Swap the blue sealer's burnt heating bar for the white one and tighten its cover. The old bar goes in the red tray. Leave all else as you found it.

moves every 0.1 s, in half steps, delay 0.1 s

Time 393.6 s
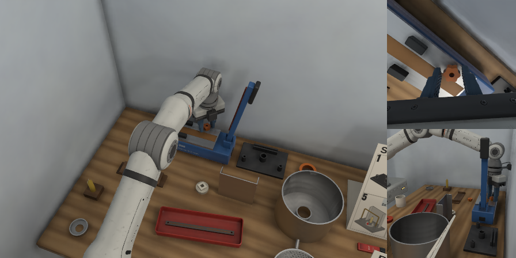C550 R510746452500600501584499555035e475662369

R500500500500464500500
R500500500500488500500
R498500500500498500500
R500500498500500500465
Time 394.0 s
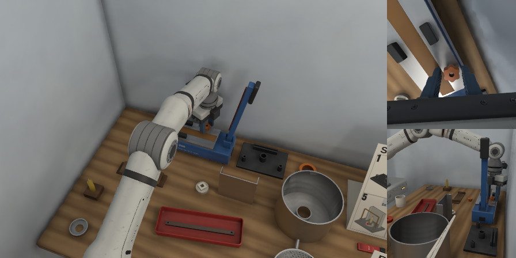C550 R510746452500600500569499573035e475663369

hold
hold
hold
hold
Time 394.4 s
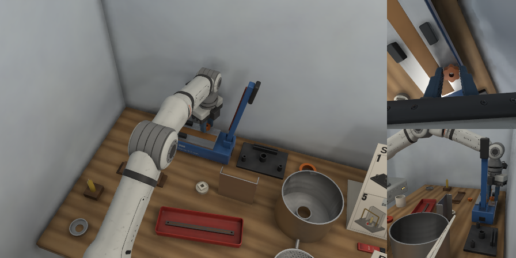C550 R510747452500600501569499573027e475662369

hold
R498500498500542500500
R498500498500582500500
R498500498500602500500
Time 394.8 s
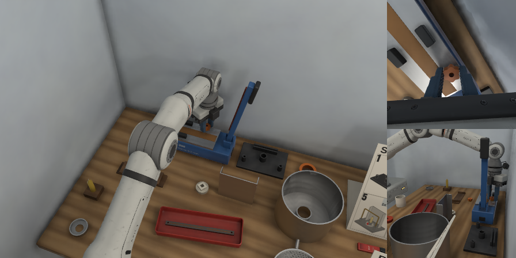C550 R510747452501600501586499551027e475662369

R500500500500602500500
R500500500500604500500
R500500500500604500500
R500500500500602500500
